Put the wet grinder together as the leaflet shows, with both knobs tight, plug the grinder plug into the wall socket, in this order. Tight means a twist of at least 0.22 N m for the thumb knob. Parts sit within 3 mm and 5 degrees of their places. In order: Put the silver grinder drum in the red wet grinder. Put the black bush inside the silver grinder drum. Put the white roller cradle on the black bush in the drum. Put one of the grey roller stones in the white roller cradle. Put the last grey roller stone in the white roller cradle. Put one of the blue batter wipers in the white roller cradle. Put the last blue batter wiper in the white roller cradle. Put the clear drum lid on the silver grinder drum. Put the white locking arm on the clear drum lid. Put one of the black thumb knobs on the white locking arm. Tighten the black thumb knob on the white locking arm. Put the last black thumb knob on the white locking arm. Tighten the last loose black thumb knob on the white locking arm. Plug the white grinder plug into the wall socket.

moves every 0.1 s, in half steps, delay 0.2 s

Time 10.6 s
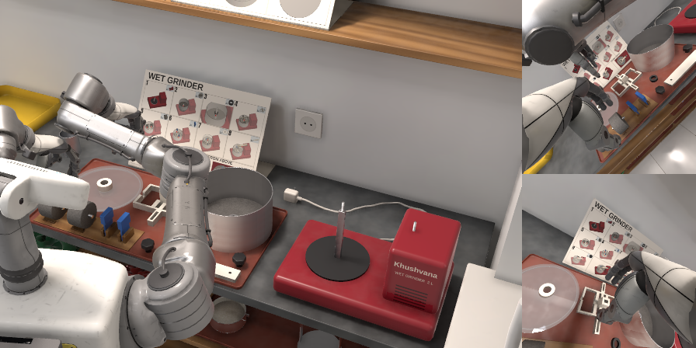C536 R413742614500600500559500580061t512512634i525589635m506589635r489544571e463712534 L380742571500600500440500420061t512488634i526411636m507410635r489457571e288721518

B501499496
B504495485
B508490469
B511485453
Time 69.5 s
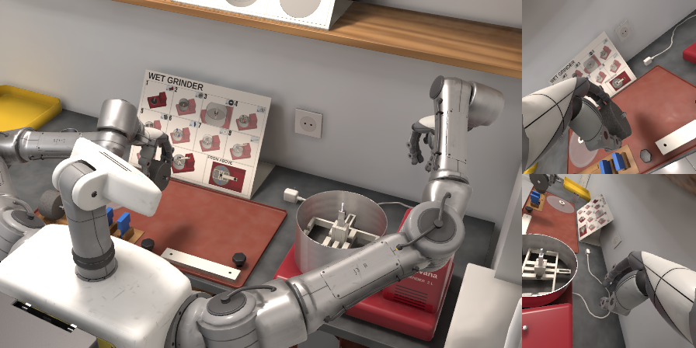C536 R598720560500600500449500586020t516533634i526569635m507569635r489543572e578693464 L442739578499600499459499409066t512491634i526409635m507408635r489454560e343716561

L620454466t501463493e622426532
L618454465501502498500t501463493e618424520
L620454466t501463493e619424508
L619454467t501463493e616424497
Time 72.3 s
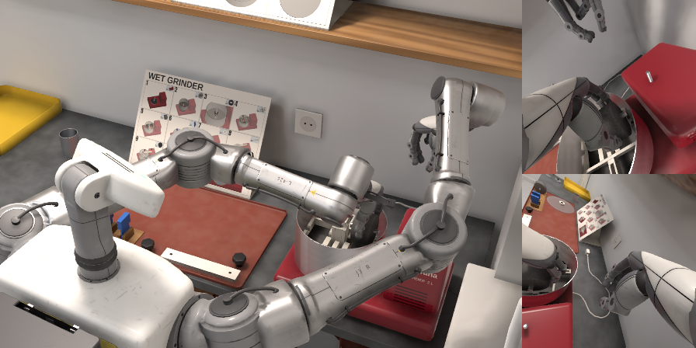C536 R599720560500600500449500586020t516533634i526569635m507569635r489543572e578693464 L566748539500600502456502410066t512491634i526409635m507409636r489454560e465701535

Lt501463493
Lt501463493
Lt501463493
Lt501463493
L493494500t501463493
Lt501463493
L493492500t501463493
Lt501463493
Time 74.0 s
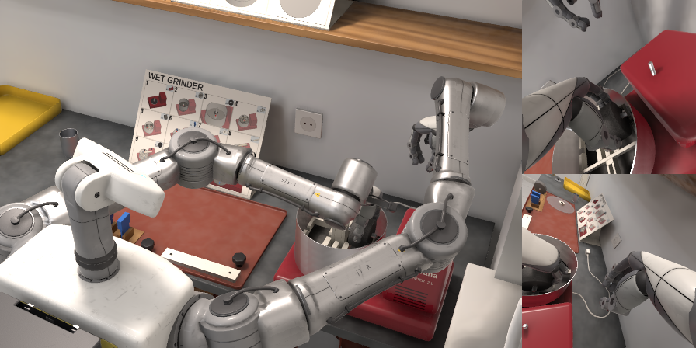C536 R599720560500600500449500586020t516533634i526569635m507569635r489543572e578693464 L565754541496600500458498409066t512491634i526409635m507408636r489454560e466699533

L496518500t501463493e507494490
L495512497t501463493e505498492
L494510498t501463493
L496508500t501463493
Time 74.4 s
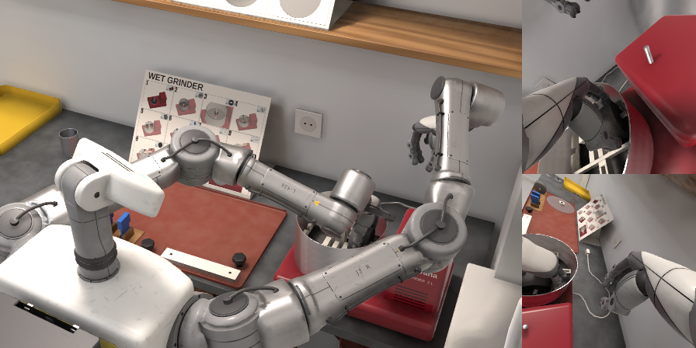C536 R599720560500600500449500586020t516533634i526569635m507569635r489543572e578693464 L565760541496600500458498409066t512491634i526409635m507408636r489454560e466697533

Lt501463493
Lt501463493
Lt501463493
Lt501463493
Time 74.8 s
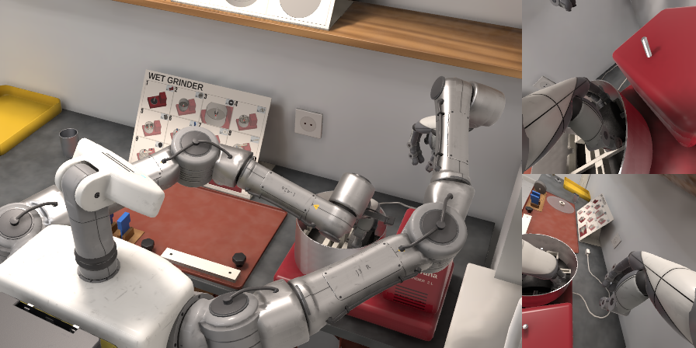C536 R599720560500600500449500586020t516533634i526569635m507569635r489543572e578693464 L565763541496600500458498409066t512491634i526409635m507408636r489454560e467698533

Lt499471496i498515499m500515497
Lt499477497i499512499m500512498
Lt498481498i499510499m500510498
Lt498484499i499509500m500508499
Lt498486499i499507500m500507499
Lt498488499m500506499
Lt497494499i500505499m500505499
Lt497496500r500500501
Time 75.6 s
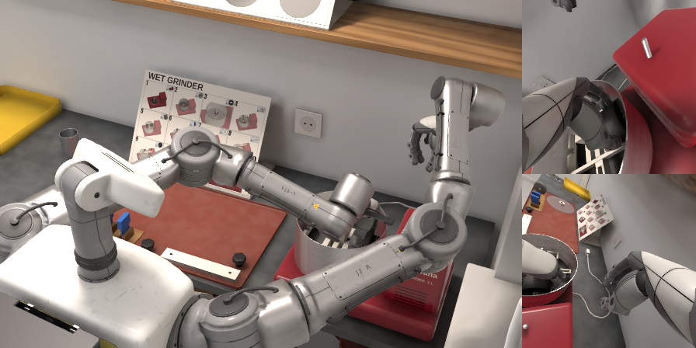C536 R599720560500600500449500586020t516533634i526569635m507569635r489543572e578693464 L565762541497600500458499409060t512487634i525412636m508411635r489454560e467698533

Lt497496500i500504500m499504500r500501502
Lt497494499m499502500
L495500497t497493499
Lt497494499m500502500
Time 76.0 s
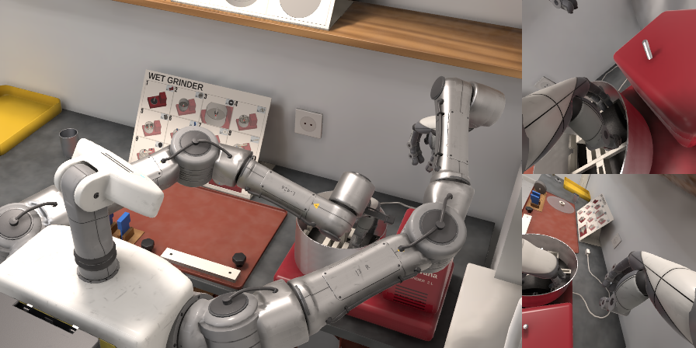C536 R599720560500600500449500586020t516533634i526569635m507569635r489543572e578694464 L565762541497600500458499409058t512488634i525413635m508413635r489454561e467698532

L496500502500498500500t496494500
Lt496495500
L497500501t496494500
Lt496494500
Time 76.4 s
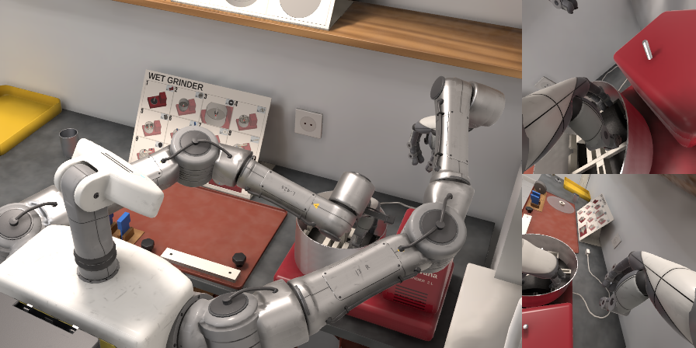C536 R599720560500600500449500586020t516533634i526569635m507569635r489543572e578694464 L565762541497600500458499409058t512487634i526413636m507413635r489455562e467698532

L495502497t496493499
Lt496493499
Lt496493499
Lt496494500
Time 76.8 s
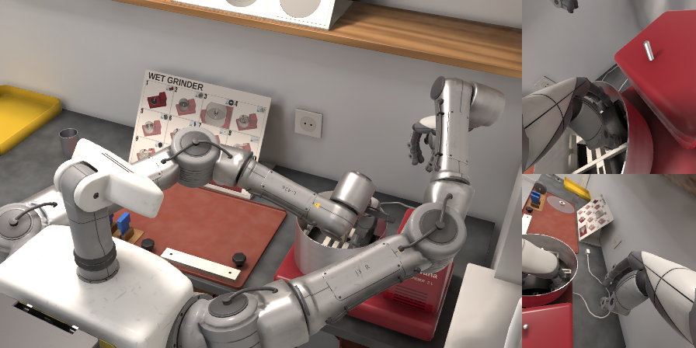C536 R599720560500600500449500586020t516533634i526569635m507569635r489543572e578693464 L565762541496600500459499409058t512488634i526413636m507413635r489455562e467698532

Lt496494500
Lt496494500
L496502500500498500500t496494499
L496502502500496500500t496494499
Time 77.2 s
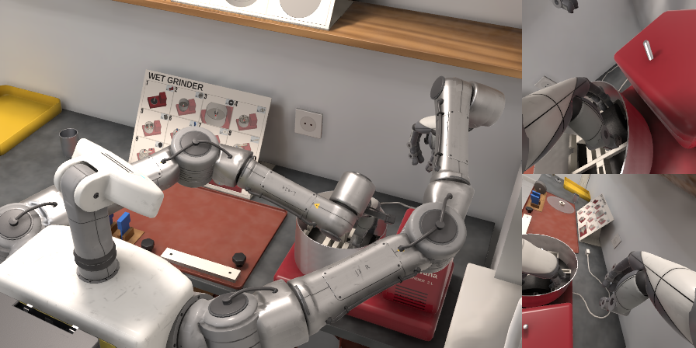C536 R599720560500600500449500586020t516533634i526569635m507569635r489543572e578693464 L565762541497600500459499409058t512488634i526413636m507413635r489455562e467698532

Lt496494499
L497500501t496494500
Lt496493500i500502500
L495502497t496493500
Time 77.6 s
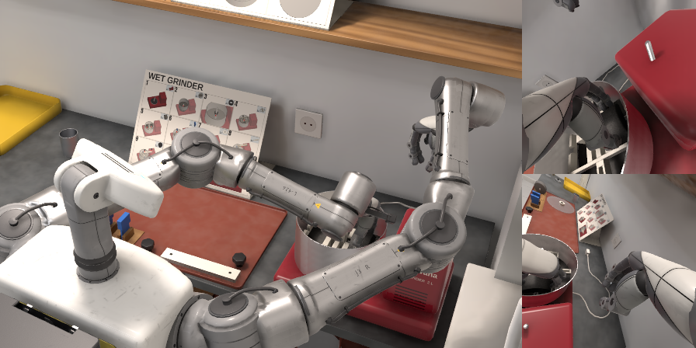C536 R599720560500600500449500586020t516533634i526569635m507569635r489543572e578693464 L565762541496600500460498408058t512488634i526414636m508413635r489455562e467698532

Lt496493499
Lt496493499
Lt496494499
Lt496494500
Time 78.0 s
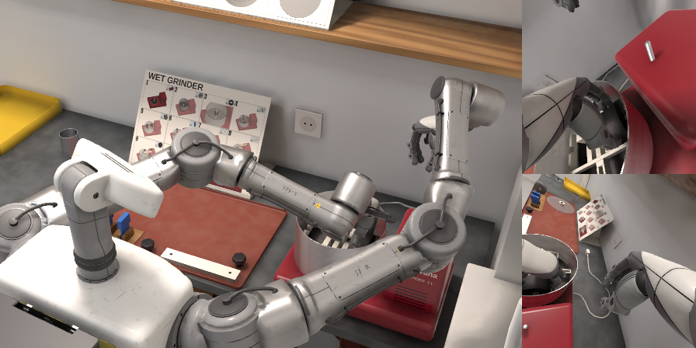C536 R599720560500600500449500586020t516533634i526569635m507569635r489543572e578693464 L565762541496600500460499408058t512488634i526413636m508413635r489455562e467698532

Lt496494500
L496494500t496494500
Lt496494499
Lt496492499i500504500m500504500
Lt496493499i500505500m500504500
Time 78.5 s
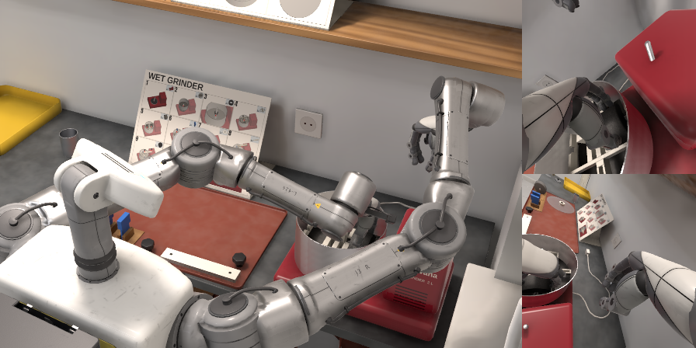C536 R599720560500600500449500586020t516533634i526569635m507569635r489543572e578693464 L565761541496600500460498408058t512487634i526413636m508413635r489455562e467698532

L497494498t496493499i500505499
Lt496492499m500504499
Lt496492499m500504499
Lt496492499i500503500m500504499
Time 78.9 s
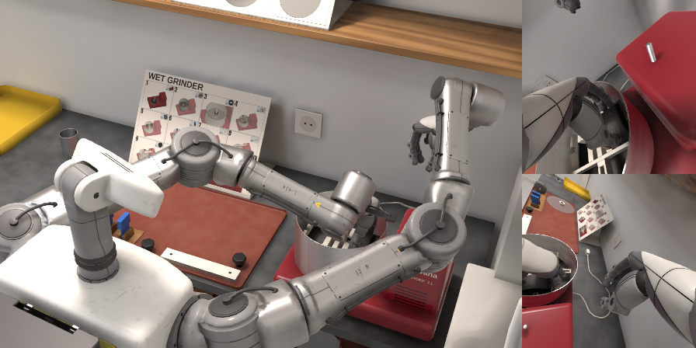C536 R599720560500600500449500586020t516533634i526569635m507569635r489543572e578693464 L565761541496600500460499408054t513486634i526415636m508415636r489455562e467698532

Lt496492499
L496504500t498496500i500502500m500502500
L497508498t500501500i500500499m499500500e508504491
L497510498i500499500m500499500e507498490
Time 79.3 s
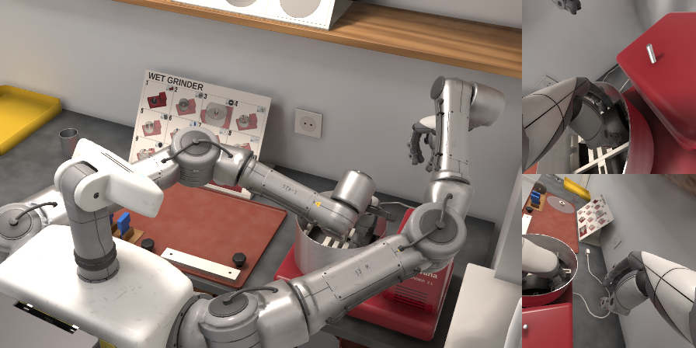C536 R599720560500600500449500586020t516533634i526569635m507569635r489543572e578693464 L565761541496600500460499408052t513485634i526416635m508416635r489455562e467698532

Lt500501500e504504493
Li500499500m500499500
Lt500501500i500499500m500499500
Lt499503500i500495500m500495500
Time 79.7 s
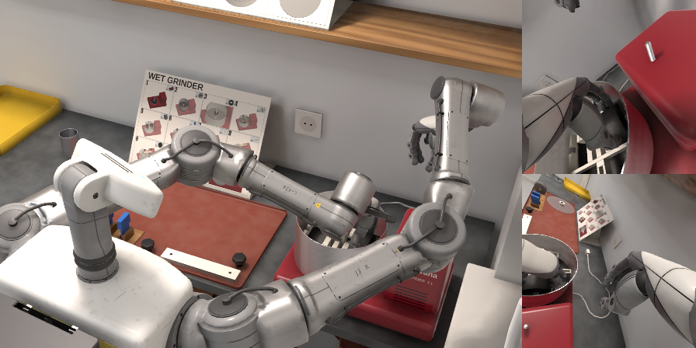C536 R599719560500600500449500586020t516533634i526569635m507569635r489543572e578693464 L565762541497600500460499408058t512488634i526414635m508414635r489455562e467697531

Lt499507500i499490500m500490500r500501504
Lt498511500i499486500m499486500r500501506
Lt498513499i499488500m499488500r500501506
Lt498510500i500490500m500490500r500501505
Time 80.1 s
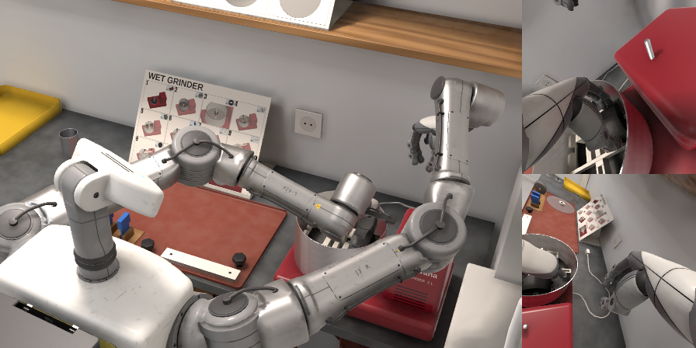C536 R599720560500600500449500586020t516533634i526569635m507569635r489543572e578693464 L565762541496600500460498408070t511493634i526407635m508406635r489455564e467697531

Lt499509500i500492500m500491500
Lt499507500i500491500m500491500
L497498498r500500501
hold
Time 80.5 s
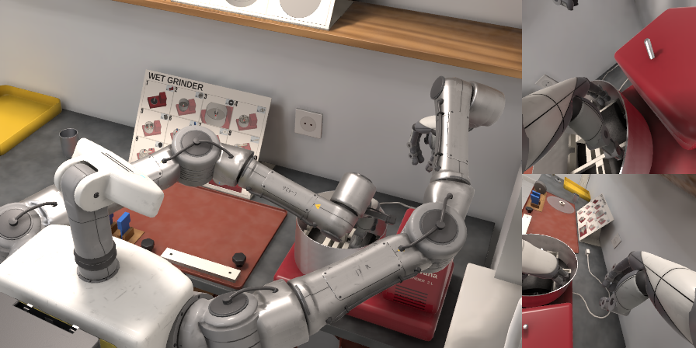C536 R599720560500600500449500586020t516533634i526569635m507569635r489543572e578693464 L565762541496600500460499408098t509507634i526392635m507392635r489457570e467697531

hold
Lm500499500
Le505498492
L496496500
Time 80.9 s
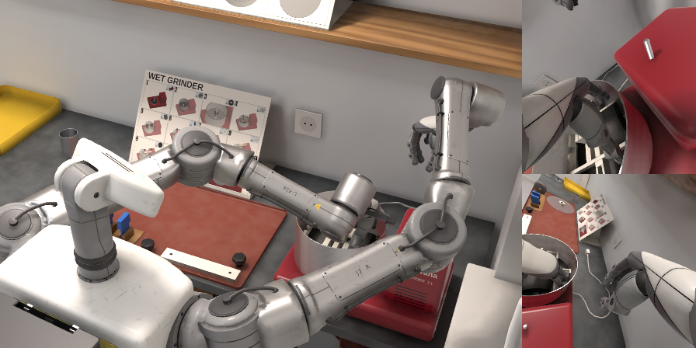C536 R599720560500600500449500586020t516533634i526569635m507569635r489543572e578693464 L565762541496600500460499408104t509510633i525388635m507388635r489456571e467697531

hold
L496496500
hold
L496492500
L497488498
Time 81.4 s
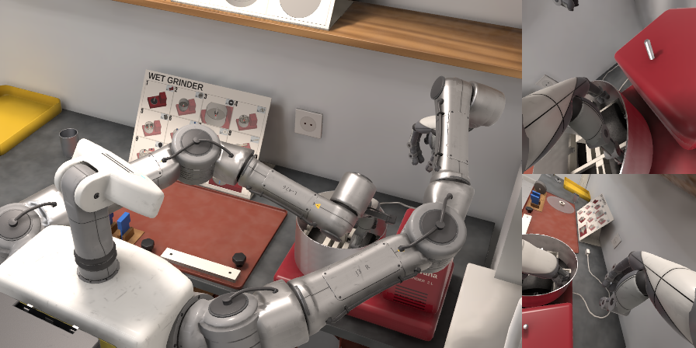C536 R599720560500600500449500586020t516533634i526569635m507569635r489543572e578694464 L565762541496600500460499408104t509510633i525388635m507387635r489456571e467696531

L497472498
L497448498
L496422500e502460489
L493404500e499448487
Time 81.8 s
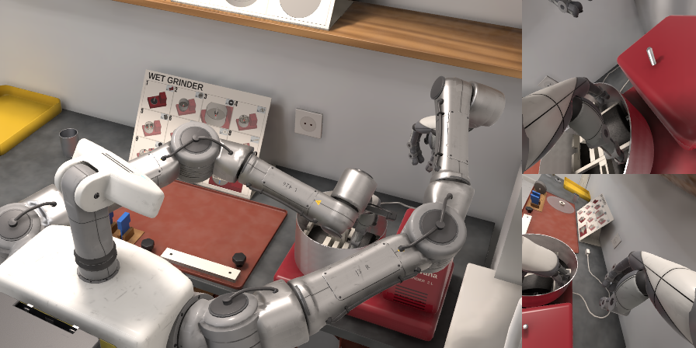C536 R599720560500600500449500586020t516533634i526569635m507569635r489543572e578694464 L565758541496600500460499408104t509510633i525388635m507387635r489456571e467694531

L481398504e489444498
L461408508
L433430519
L404458526
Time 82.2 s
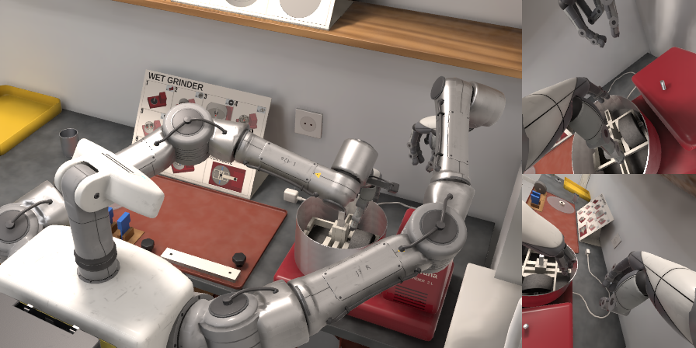C536 R599720560500600500449500586020t516533634i526569635m507569635r489543572e578694464 L563739542497600500460499408104t509510633i525388635m507387635r489456571e465683531

L383480534
L372496536500498500500
L368506538
L366508537
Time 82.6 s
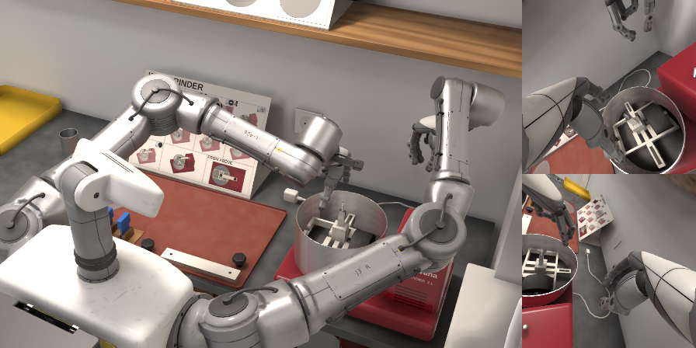C536 R598720560500600500449500586020t516533634i526569635m507569635r489543572e578693464 L543731548498600501460500408104t509510633i525388635m507387635r489456571e449674545

L366510537
L366512537499500502500
L366514537e378508540
L366518537e376506529
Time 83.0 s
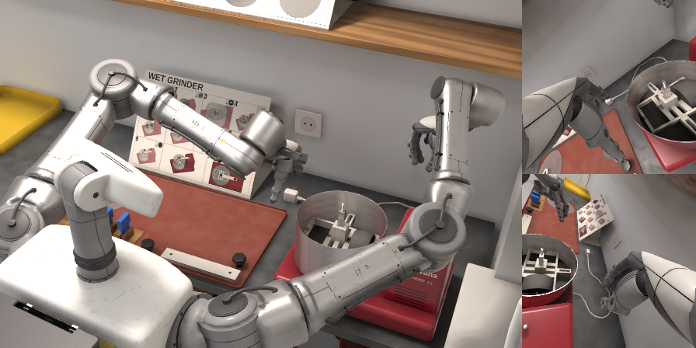C536 R599720560500600500449500586020t516533634i526569635m507569635r489543572e578693464 L516733556499600501461501408104t509510633i525388635m507387635r489456571e424673559

L367520536e374510521
L367522536e369518515
L369522537500500500500e366520504
L368524538e364522493
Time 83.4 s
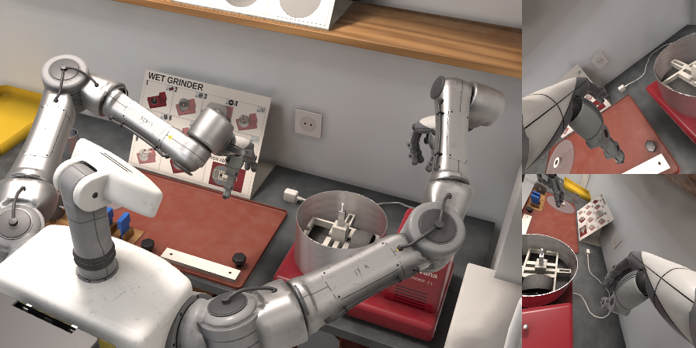C536 R598720560500600500449500586020t516533634i526569635m507569635r489543572e578694464 L488736564499600501460501408104t509510633i525388635m507387635r489456571e396674566

L366524537e362522482
L367524536e365522470
L370524535e368522457
L372522536500498500500e371518445
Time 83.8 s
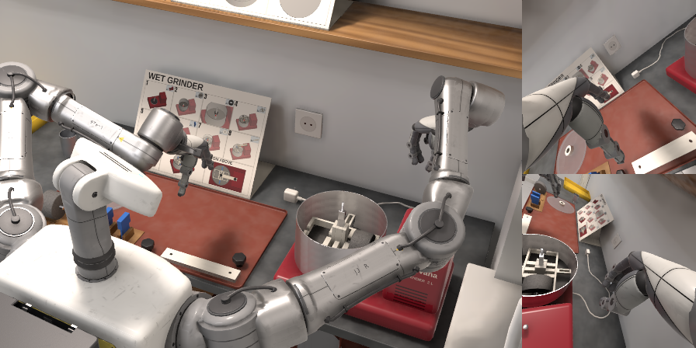C536 R598719560500600500449500586020t516533634i526569635m507569635r489543572e578693464 L461741572499600502460501408104t509510633i525388635m507387635r489456571e366678565

L372522536e376514434
L370522535e384510422
L372522536e391506415
L373522534e407500411
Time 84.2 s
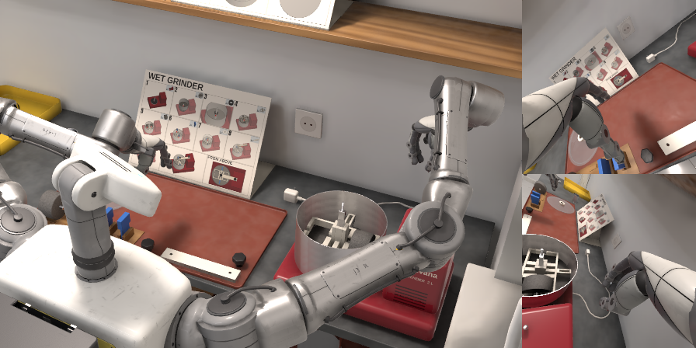C536 R598719560500600500449500586020t516533634i526569635m507569635r489543572e578693464 L433746580500600502461502408104t509510633i525388635m507387635r489456571e337682553

L373520534503500499500
L372522536
L372522536
L373522534
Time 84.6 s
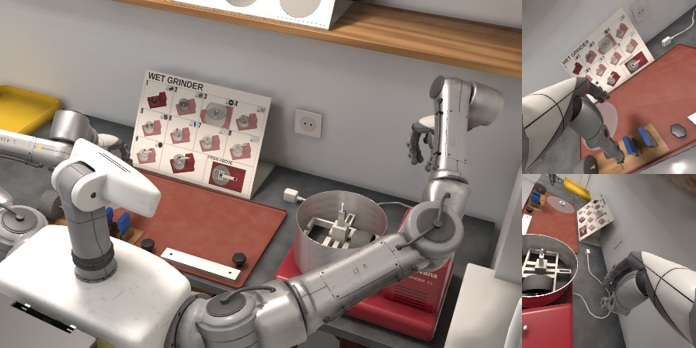C536 R598719560500600500449500586020t516533634i526569635m507569635r489543572e577694464 L406751588500600503461503408104t509510633i525388635m507387635r489456571e316682533

L375522535
L376526534501498498500
L389532531
L407538526
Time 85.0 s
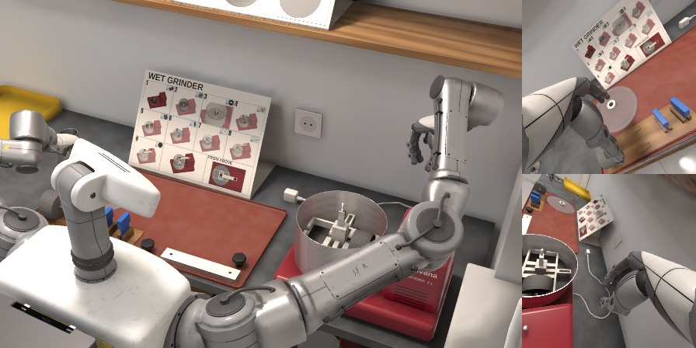C536 R598719560500600500449500586020t516533634i526569635m507569635r489543572e577694465 L379756596500600503461503408104t509510633i525388635m507387635r489456571e306680516

L433544516
L459542509
L481534504
L493524500
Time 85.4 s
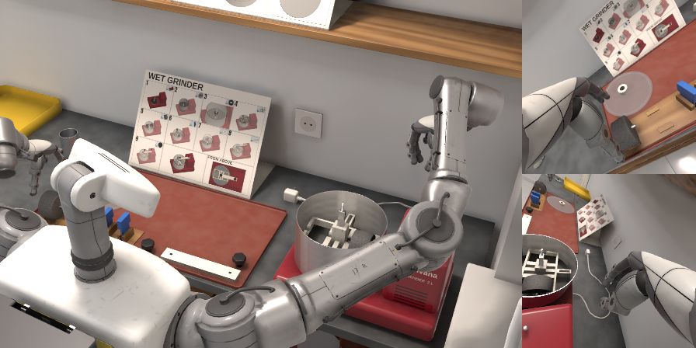C536 R598719560500600500449500586020t516533634i526569635m507569635r489543572e577694465 L361765601501600503461503408104t509510633i525388635m507387635r489456571e304679510

L499514497
hold
hold
hold
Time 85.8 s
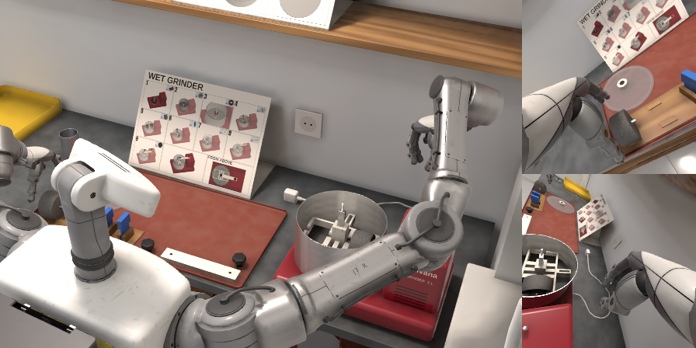C536 R598719560500600500449500586020t516533634i526569635m507569635r489543572e577694465 L360770602501600503461503408104t509510633i525388635m507387635r489456571e304680512

hold
hold
L504498498
hold
L504498498
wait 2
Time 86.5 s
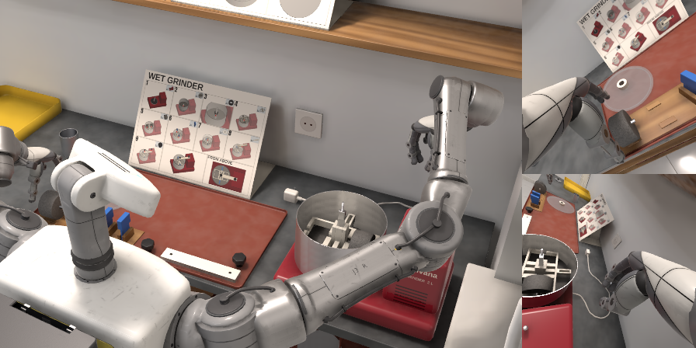C536 R598719560500600500449500586020t516533634i526569635m507569635r489543572e577694465 L360770602501600503461503408104t509510633i525388635m507387635r489456571e304680512

L499500497t500499500i500501500
L501512498497500501500t501494501i500505501m500504500
L502524501493502503500t501493500i500506500m500507500
L503532502492502502500t501494500i500505500m500505500
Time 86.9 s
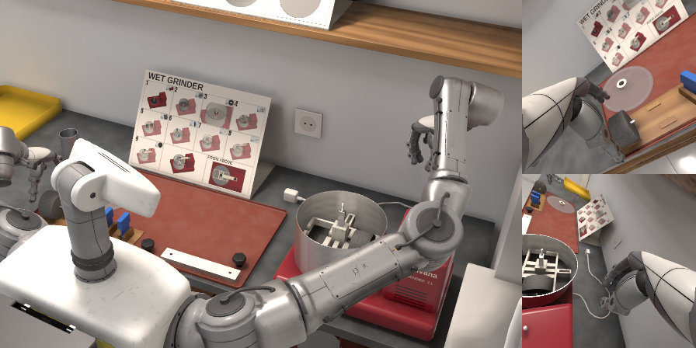C536 R598719560500600500449500586020t516533634i526569635m507569635r489543572e577694465 L360771602501600503461503408104t509509633i525389635m507387635r489456571e304680512

L503534502493500503500t501496500i500504500m500505500
L501534498496500502500i500501500m500501500
L499530497t500494501i500503500m500503500r500500499
L499528497t500499500i500501500r500500501
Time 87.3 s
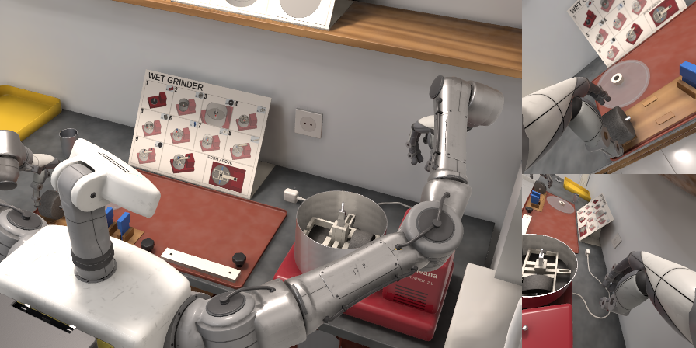C536 R598720560500600500449500586020t516533634i526569635m507569635r489543572e577694465 L361778602499600497460497408090t510501634i525396636m507394635r489456571e306682517

L501524498t500499500m500501500r500500501
L501514498t500502500i500501500m500502500r500500501
Lt500501500i500501500
hold
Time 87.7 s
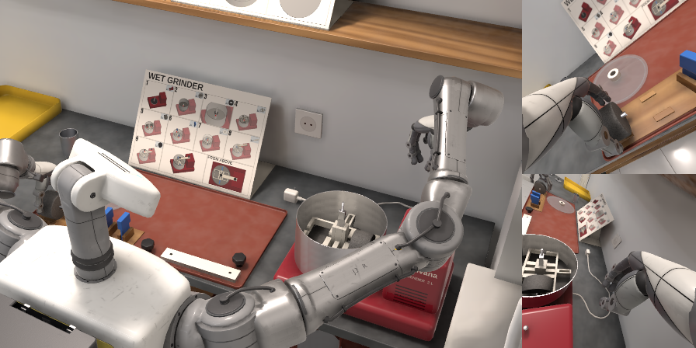C536 R598719560500600500449500586020t516533634i526569635m507569635r489543572e577694465 L361784602499600497460497408086t510499634i525397636m507396635r489456572e307684520

hold
Lt500498500i500503500m500503500
Lt501496500i500505500m500505500
Lm500505500
Lt501496500i500505500m500505500
Lt501496500i500505500m500505500
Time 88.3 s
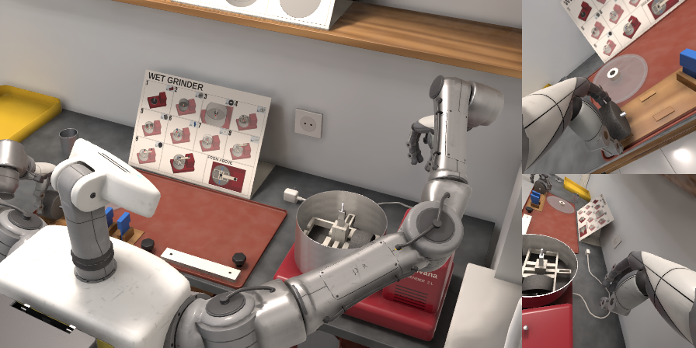C536 R598719560500600500449500586020t516533634i526569635m507569635r489543572e577694465 L361784602499600497460497408082t511498634i525401635m507400635r489456572e307684521

Lt501496500m500505500
Lt501496500i500505500m500505500
Lt500501500i501500500m500501500
Lt500487500i500506500m500506499r500500498
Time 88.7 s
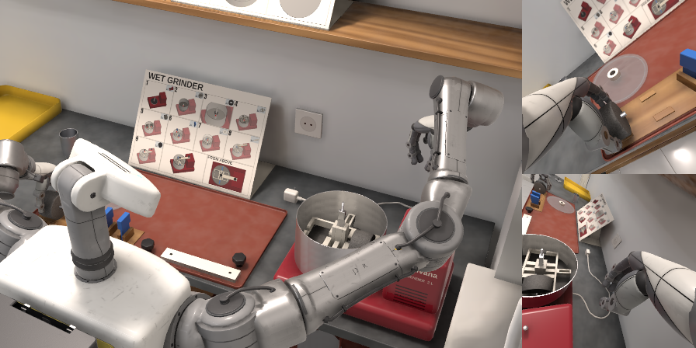C536 R598719560500600500449500586020t516533634i526569635m507569635r489543572e577694465 L361784603499600497460497408071t511494634i525406635m507406635r489456572e307684521

Lt502473497i499512499m500512498r500500497
Lt503462494i499518499m500517497r500500497
Lt502464494i499518499m500517497r500500497
Lt503463493i499521498m499520496r500500497
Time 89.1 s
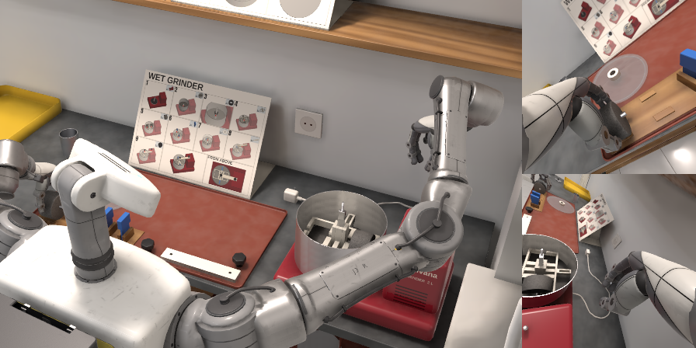C536 R598719560500600500449500586020t516533634i526569635m507569635r489543572e577694465 L361784602499600497460497408067t512491634i525407635m507407635r489456570e307684521

Lt503463493i498521498r500500497
Lt503463493r500500497
Lt503463493r500499497
Lt503463493r500499497
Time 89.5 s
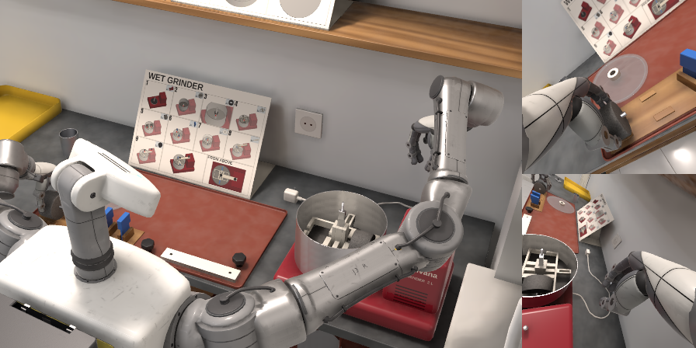C536 R598719560500600500449500586020t516533634i526569635m507569635r489543572e577694465 L361784603499600497460497408066t512490634i526408636m507408635r489456566e307684521

Lt503463493r500499497
Lt503463493r500499497
L499494497t503463493
L499486497t503463493r500499499
